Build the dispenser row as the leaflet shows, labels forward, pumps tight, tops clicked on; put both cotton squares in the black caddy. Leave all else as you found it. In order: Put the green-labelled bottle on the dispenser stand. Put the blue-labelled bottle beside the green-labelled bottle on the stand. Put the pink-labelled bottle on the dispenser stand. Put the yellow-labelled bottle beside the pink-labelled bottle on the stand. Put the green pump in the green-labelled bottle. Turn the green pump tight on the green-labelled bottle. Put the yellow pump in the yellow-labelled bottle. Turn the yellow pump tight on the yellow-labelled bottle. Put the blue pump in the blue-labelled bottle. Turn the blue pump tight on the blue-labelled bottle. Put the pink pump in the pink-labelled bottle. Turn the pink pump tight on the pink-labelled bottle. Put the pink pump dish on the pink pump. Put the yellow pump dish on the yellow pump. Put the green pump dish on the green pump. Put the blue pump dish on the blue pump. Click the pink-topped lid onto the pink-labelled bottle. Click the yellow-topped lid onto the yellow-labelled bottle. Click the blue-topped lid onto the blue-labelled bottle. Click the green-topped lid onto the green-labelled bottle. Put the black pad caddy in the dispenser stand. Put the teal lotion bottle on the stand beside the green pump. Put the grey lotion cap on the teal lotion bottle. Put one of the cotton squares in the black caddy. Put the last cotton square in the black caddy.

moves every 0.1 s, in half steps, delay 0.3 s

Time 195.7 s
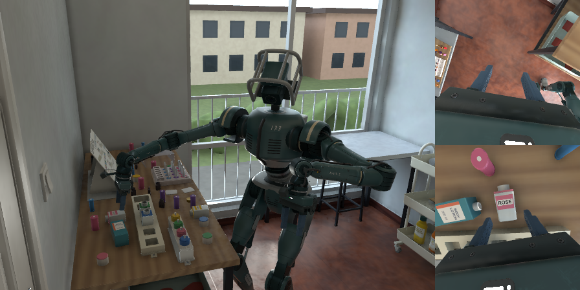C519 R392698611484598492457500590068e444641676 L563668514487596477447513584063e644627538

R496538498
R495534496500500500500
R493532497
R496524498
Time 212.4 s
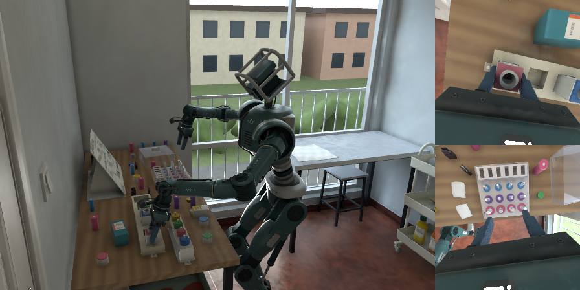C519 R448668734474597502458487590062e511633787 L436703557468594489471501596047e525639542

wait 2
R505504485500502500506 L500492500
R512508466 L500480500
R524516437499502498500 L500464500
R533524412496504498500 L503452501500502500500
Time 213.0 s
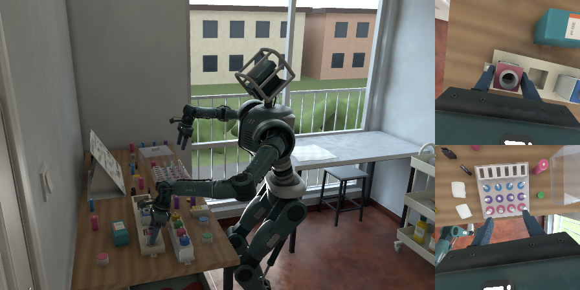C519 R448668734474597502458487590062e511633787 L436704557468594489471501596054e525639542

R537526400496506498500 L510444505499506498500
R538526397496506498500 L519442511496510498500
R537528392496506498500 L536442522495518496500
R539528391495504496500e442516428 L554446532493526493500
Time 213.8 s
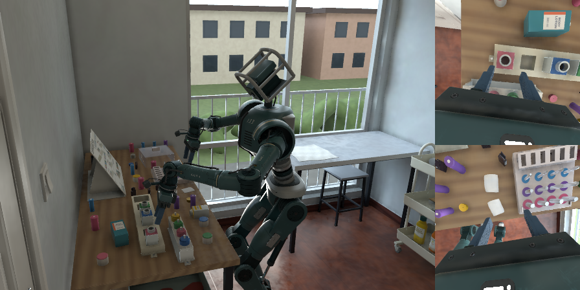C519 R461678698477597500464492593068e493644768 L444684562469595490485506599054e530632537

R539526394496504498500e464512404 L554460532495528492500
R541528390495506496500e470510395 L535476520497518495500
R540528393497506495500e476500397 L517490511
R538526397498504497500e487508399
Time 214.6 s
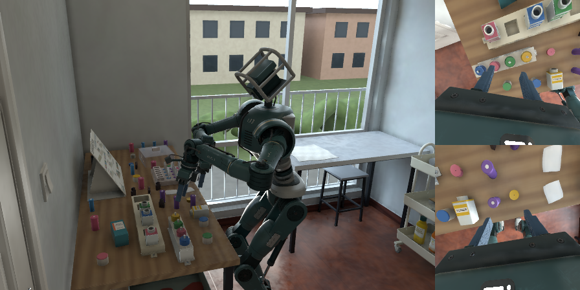C519 R477689655481598498471496596068e477645727 L465668574474596493522513597054e538626533

R525516432496502498500
R517512453497502499500
R506506477
R502502492
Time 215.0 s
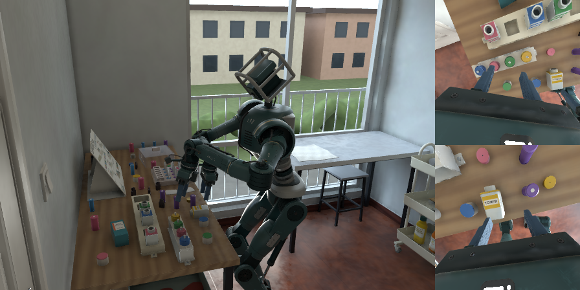C519 R486695630483598497475499597068e480649705 L465668574475596493522513597054e538626533

hold
hold
R496508500
R492516498499502498500
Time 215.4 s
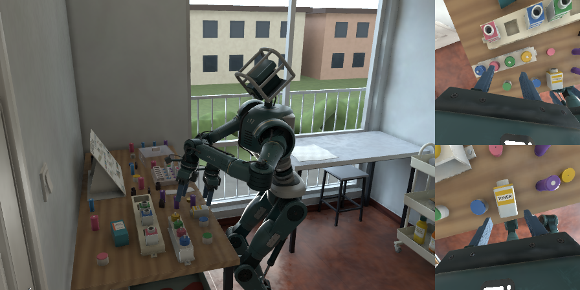C519 R488697624483598496476500597068e482650699 L464668574475596493522513597054e538626533

R487526499499504498500
R486534497
R486538497
R491536497
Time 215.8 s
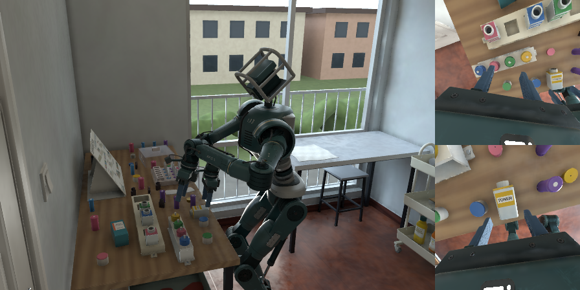C519 R487699623484599496477500597068e482650699 L464668574475596493522513597054e538626533

R493534497
R494532499
R496524498
R497516499500502500500
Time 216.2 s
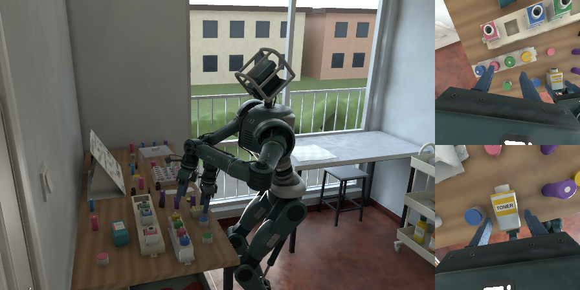C519 R485707623484599496478500598068e483653699 L464668574475596493522513597054e538626533

R500508500
hold
hold
R500500500500500500462
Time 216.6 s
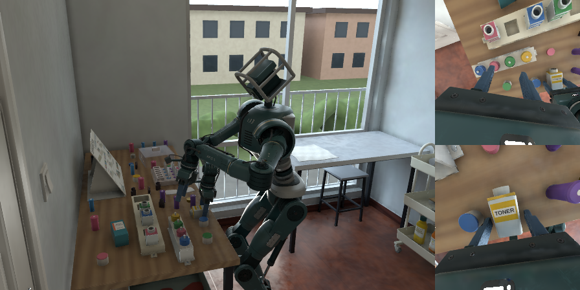C519 R484712623484599496478500598068e485655699 L464668574475596493522513597054e538626533

hold
hold
hold
hold
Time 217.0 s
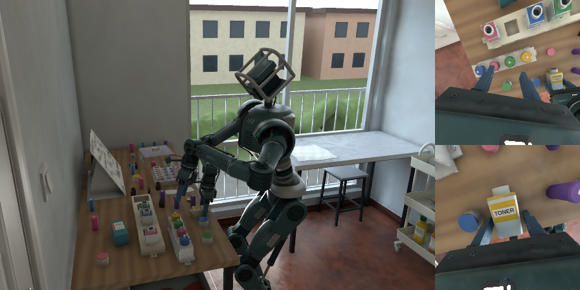C519 R484712623484599496479500598059e485655699 L464668574475596493522513597054e538626533

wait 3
R500492500
R498480501
R497458502498496501500
R493438504494488502500
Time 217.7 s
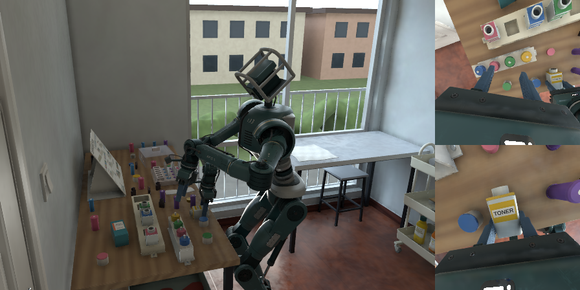C519 R484712623484599496479500598045e485655699 L464668574475596493522513597054e538626533

R488422510487476501500
R482412516481464503500 L499498503502500499512
R475400521476454506500 L496494519506490498500
R470392524470446510500 L490488540514474496500
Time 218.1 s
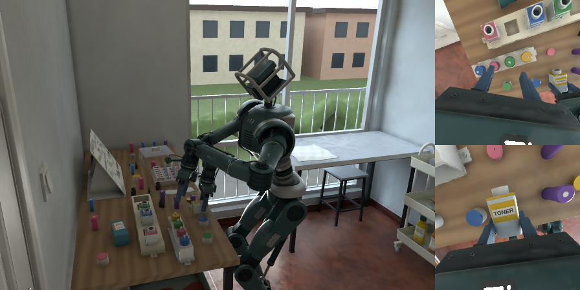C519 R483704623483598493475502597045e482652701 L464668574475596493522513597054e538626533

R469394525468446513500 L485478572525454491500e440504525
R467404526469450518500 L478470598533436488500e423504536
R457424540469450522500 L475466609535428484500e417504544
R444448553469450525500 L478466610533428481500e420502549
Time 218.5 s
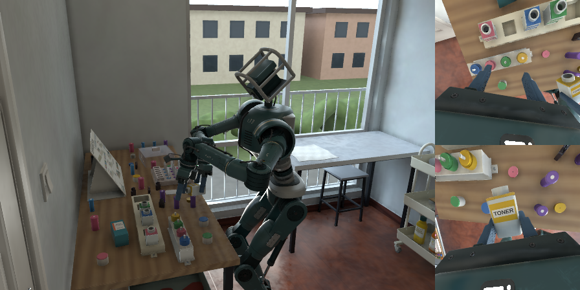C519 R478682627485594470444517581045e476643717 L464667578477597496514507599066e535626535

R434472564468454528500 L477466612532428477500e422500556
R430488569469458530500 L475464616533424474500e425498561
R428494573470462534500 L473462620533422469500e430494565
R430494569470464534500 L473460620529422464500
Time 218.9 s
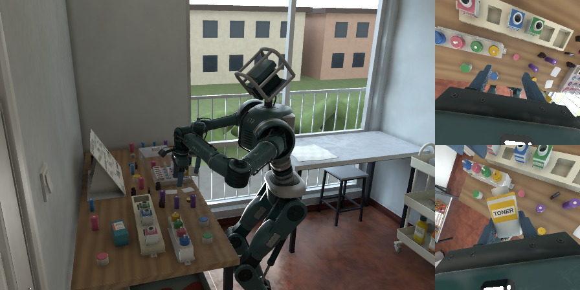C519 R469665636488582444415521549045e477640739 L459660601486598511463485592066e517627544

R448496553477474527500 L474462614525426462500
R467498533486486519500 L477464608522432464500
R485498514495494510500 L482472583516448470500
L489480557510466479500
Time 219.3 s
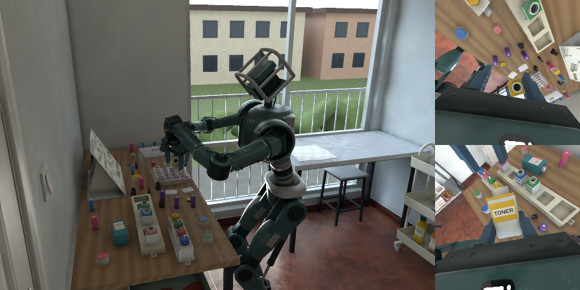C519 R455663649490566425403510522045e487644760 L454653623496596527421480558066e502625558

L492490529505482490500
L498496511
L499500503
R500500500
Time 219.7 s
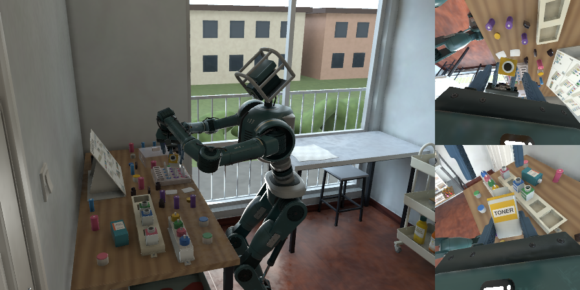C519 R449663655491557419401500511045e491646764 L449646645505591541401499513066e493624571

hold
hold
hold
L501506502503500501500
L502516503506500501500
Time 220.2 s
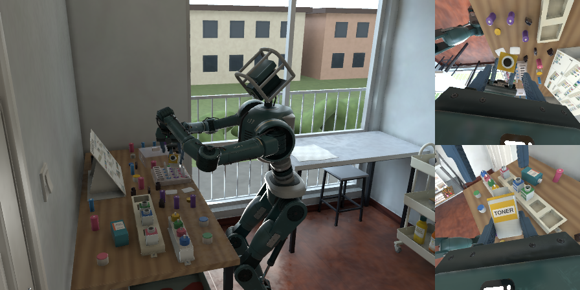C519 R449663655491558419401500511045e491646764 L448645647505591542401500511066e492624572

L503526505507502500500
L504532509507502500500
L504536514506502501500
L502536518
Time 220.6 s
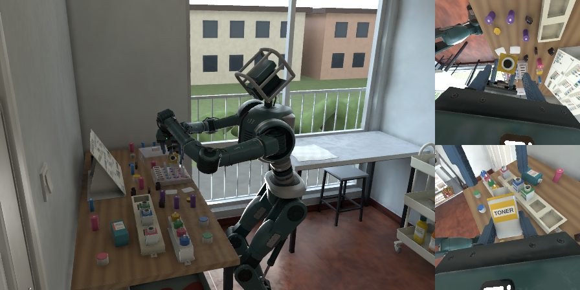C519 R449663655491558419401500511045e491646764 L449647647504590544401500511066e493626571

L502536518502500499500
L502530518
L501524513
L501514509
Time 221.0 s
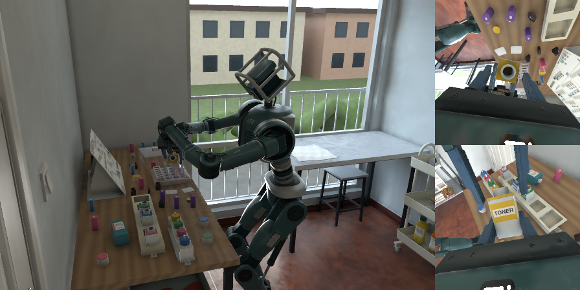C519 R449663655491558419401500511045e491646764 L449655650505588547401499512066e494631571

L500508504
hold
hold
hold
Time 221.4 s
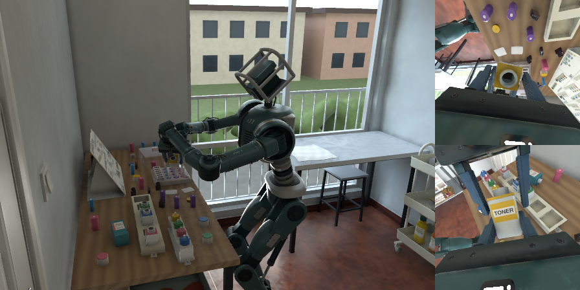C519 R449663655491558419401500511045e491646764 L450659653505588548401499512066e494634572

L500500500500500500464
hold
hold
hold
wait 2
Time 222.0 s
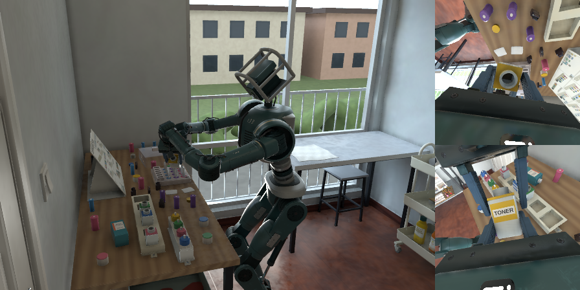C519 R449663655491558419401500511045e491646764 L450660653505588548401499512056e494634572

hold
hold
R500500500500500500517
hold
hold
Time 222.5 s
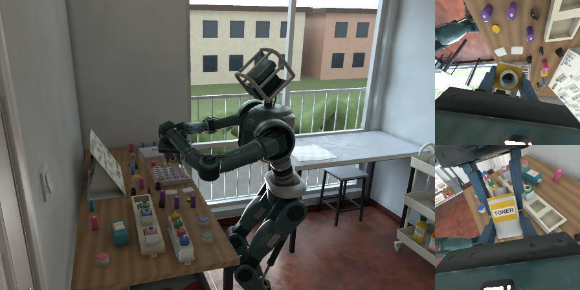C519 R449663655491558419401500511045e491646764 L450660653505588548401499512045e494634572

hold
hold
hold
R501494509
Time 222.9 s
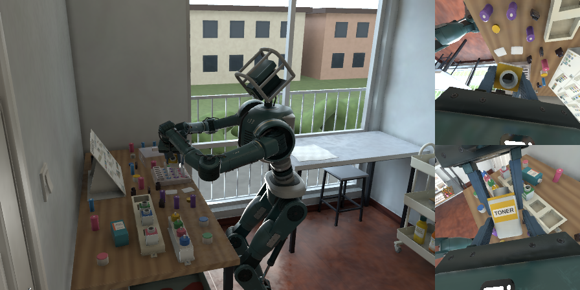C519 R449663655491558419401500511062e491646764 L450660653505588548401499512045e494634572

R503488519
R503478531
R506470542 L501500497
R505466552 L498500489499502503500
R505468556502502496500 L495500477497506507500
R504482564511508491500 L489500450492512513500
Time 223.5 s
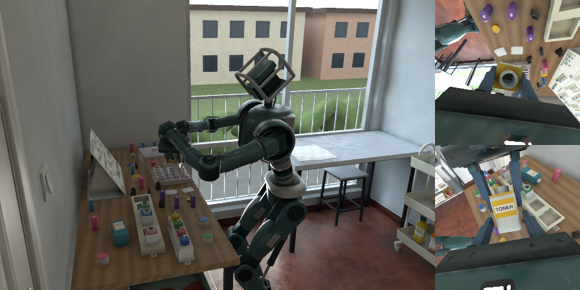C519 R450660659491558419401500511062e492644767 L450660653505588548401499512045e494634572

R501498571519516485500 L482500424489520519500
R497514583529526479500 L475500399485526524500e526480452
R496526593536534474500 L472502383480530525500e529476450
R497528598537540476500 L473500381479532523500
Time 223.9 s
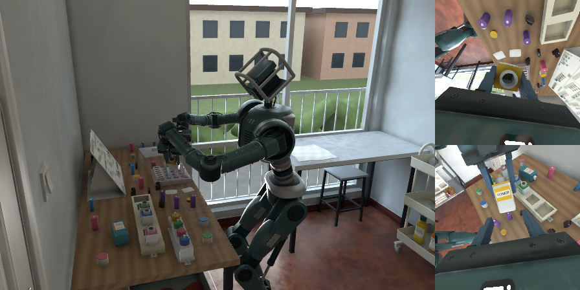C519 R451654672490561421401502514062e497639775 L449660647503589545402494517045e495633569

R496528600537542481500 L473502384479532523500
R496526600537544483500 L470500381477532524500
R494524594533544485500 L471500378476534522500
R495524596534546490500 L472502380475534521500
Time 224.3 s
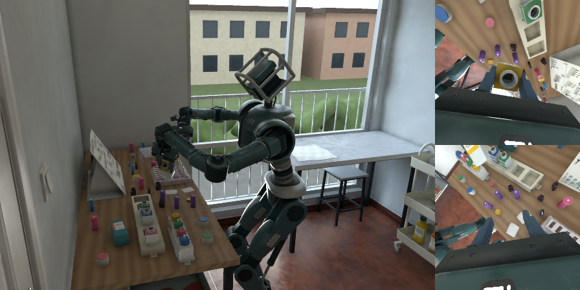C519 R450658691485579441409512539062e503632782 L443660623495594533410481539045e501629559

R496524600536548493500 L472504387474532519500
R495522596533546495500 L475512395473532517500e527490475
R495518584528542499500 L478526407473534517500e524492478
R496514564521532503500 L484554434474534515500
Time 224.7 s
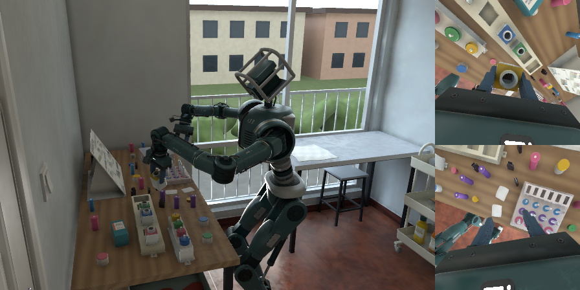C519 R449664713479593470429507570062e507628786 L437660597485597519427476564045e508627551

R499510543516520502500 L489580464473532513500
R501506523508510502500 L493598485473530513500
R500502507503504501500 L496604493473530510500
R500500500 L498584497478524507500
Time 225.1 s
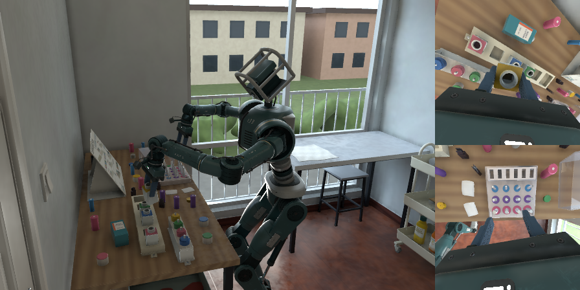C519 R448667731475597497454491588062e511626788 L432667577476597505448483584045e514627546

L500554500484514505500
L500526500493506504500
L500512500
hold
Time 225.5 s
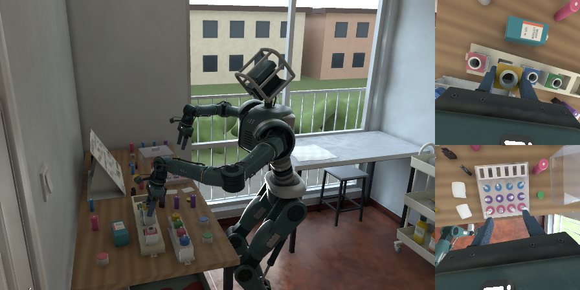C519 R448668734474597502458487590062e512626789 L431687575469595492469498595045e516634546

L500502500
hold
hold
hold
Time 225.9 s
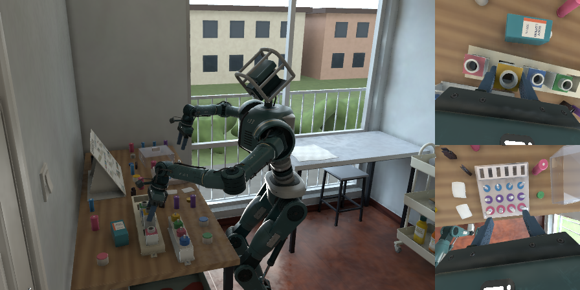C519 R448668734474597502458487590062e512626789 L431691575467594490471500596045e516635546

L500502500
L499504498
L498510497
L498514497498502501500
L499518498
L499520498
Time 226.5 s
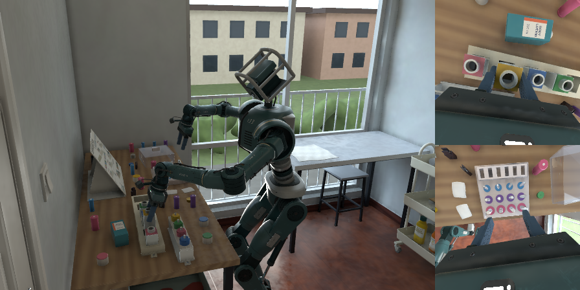C519 R448668734474597502458487590062e512626789 L431692575467594490471500596045e516636546

L500522500
L500526500
L500532500e499506503
L500544500e499508503
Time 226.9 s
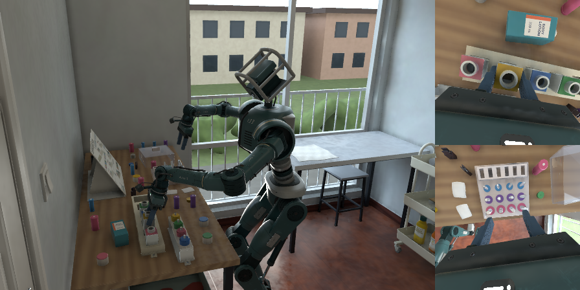C519 R448668734474597502458487590062e512626789 L430696575466594490472500596045e516637547

L502548499
L502552496
hold
hold
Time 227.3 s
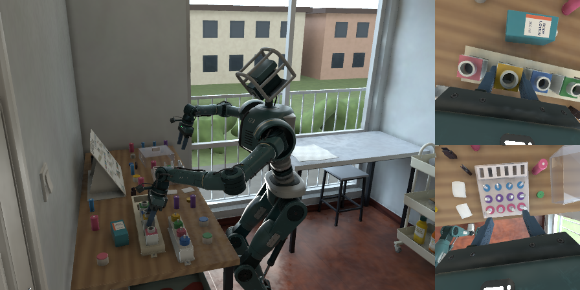C519 R449668734474596502458487590062e512626789 L430697575465593488472502596046e515637547

L502502499
hold
L502502499499500498510
L502502499499500498509
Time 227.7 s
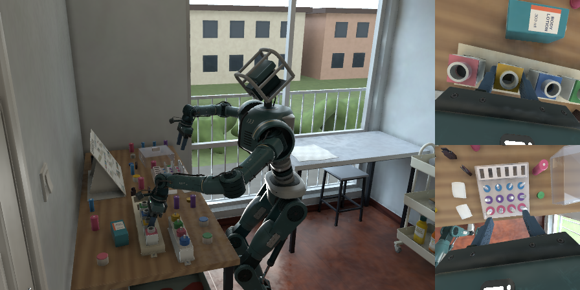C519 R448668734474597502458487590062e511627789 L430703575466594491472499596046e516639548

hold
hold
hold
hold
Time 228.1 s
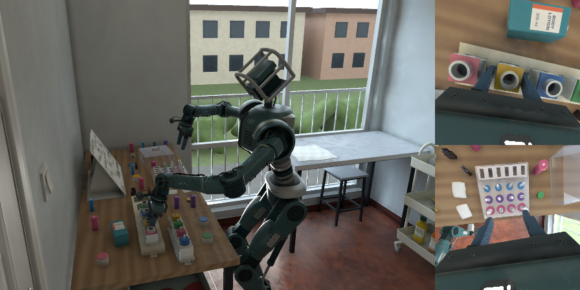C519 R448668734474597502458487590062e511626789 L431703575467594490472500596054e516639548

L500488500
L500476500
L500460500
L503450501500502500500
L510450501500510496500
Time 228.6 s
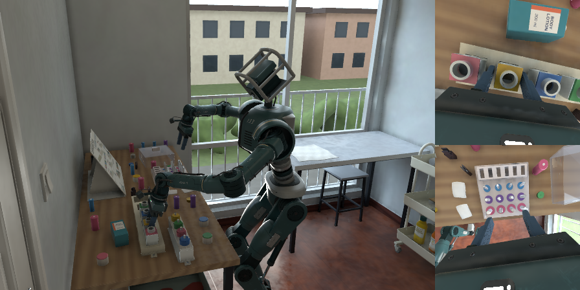C519 R448668734474597502458487590062e512626789 L430702575467594490472500596055e516639548

L523456499495522489504
L547468498492542481500
L567478497490562473500
L578486495490572470500
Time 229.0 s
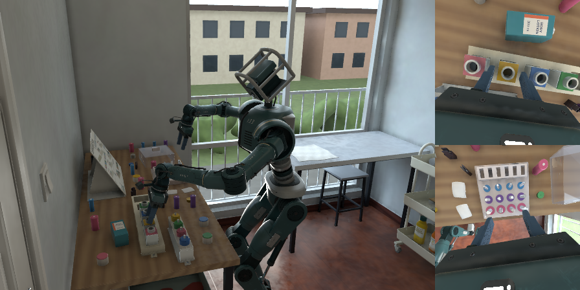C519 R448668734474597502458487590062e512626789 L432692575468594491477502597056e517635546

L582488497495578470500
L579490497499576472500e526478481
L570490498501566476500
L554494498501548480500
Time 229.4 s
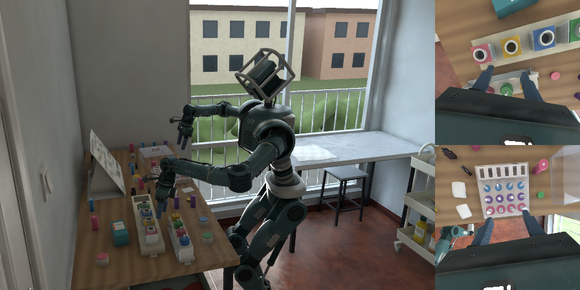C519 R448668734474597502458487590062e512626789 L447687574484599495525509597059e521631542

L535496499501530487500
L521498499501516494500
hold
L503500501
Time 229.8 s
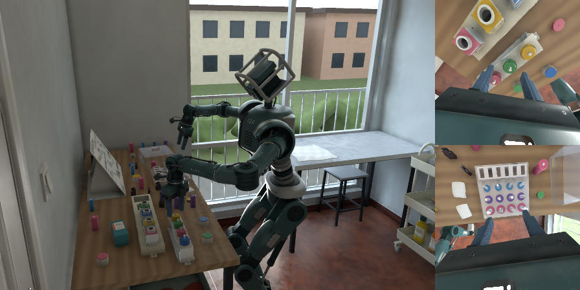C519 R448668734474597502458487590062e512627789 L460685574498600499564501577059e527628538

hold
hold
L500508500
L500516500500498500500
L498530501
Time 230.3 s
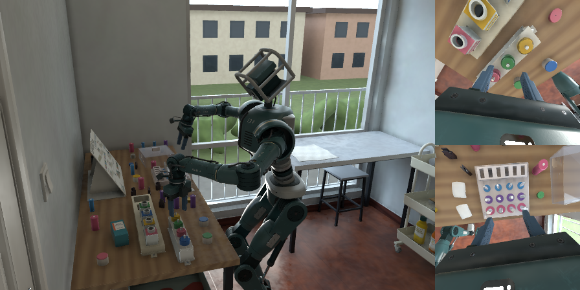C519 R448668734474597502458487590062e511627789 L462685574500600500567500574059e528628537

L498540501500496500500
L499544503
L499544503500498500500
L498538501
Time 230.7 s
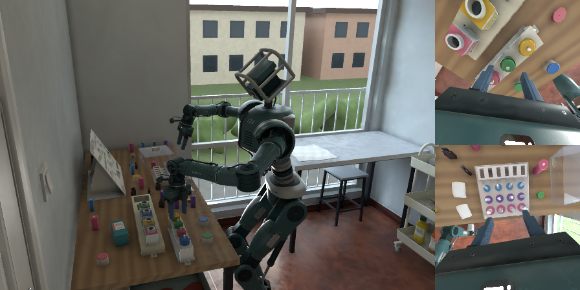C519 R448668734474597502458487590062e511627789 L462689574500600500566500575059e528629538

L500532500
L500522500
L500514500
hold
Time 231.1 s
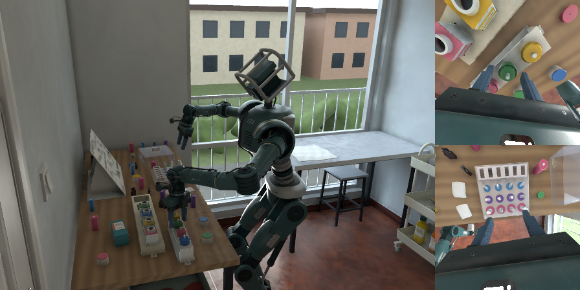C519 R448668734474597502458487590062e511627789 L462698574500600500565500576059e528632538

L500502500
hold
hold
L500500500500500500464
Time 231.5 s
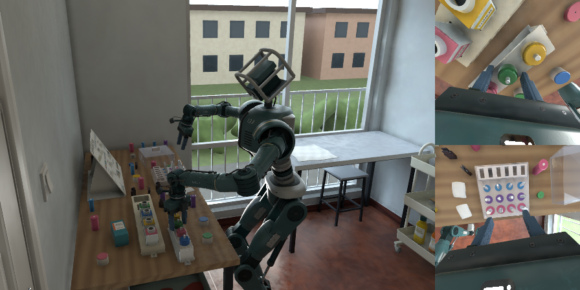C519 R448668734474597502458487590062e511627789 L462701574500600500565500576059e527633539

hold
hold
hold
hold
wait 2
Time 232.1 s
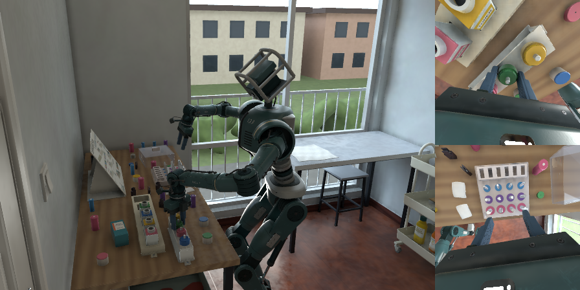C519 R448668734474597502458487590062e511627789 L462701574500600500565500576039e527633539

hold
L500488500
L500476500
L500458500
L500444500
L499436503499494498500
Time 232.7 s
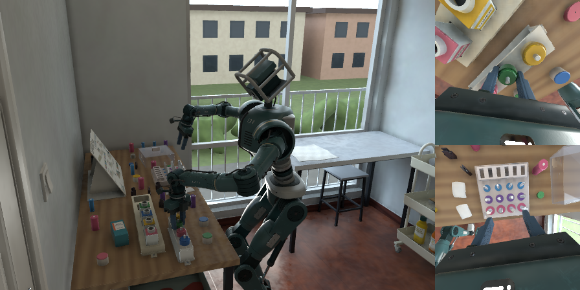C519 R448668734474597502458487590062e511627789 L462700574500600500565500576038e528633539

L494434506499484498500
L484438515500464500500e483480506
L475442524500444500500e473482513
L466442532500422500500e459484522
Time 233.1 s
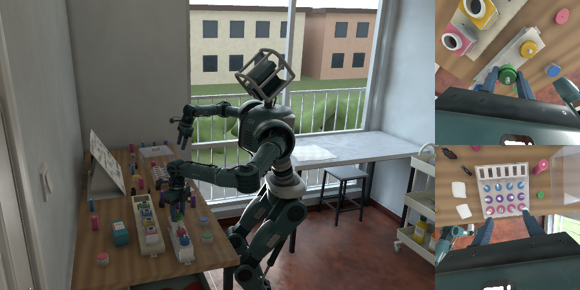C519 R448668734474597502458487590062e511627789 L462689574500600500564500577038e528630538

L458440539500406500500e449480528
Re501498502 L453444542500402500500e446486535
L452452543500402500500e445488540
L446472549500400500500e444488546
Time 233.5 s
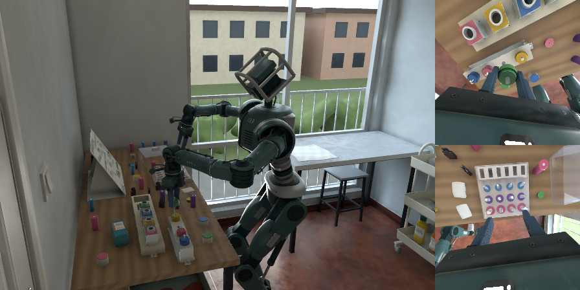C519 R448668734474597502458487590062e512626789 L457675579500600500528500596038e521626541

L442490554500400500500
L440498555500402500500
L440502555500404500500
L441516552500402500500
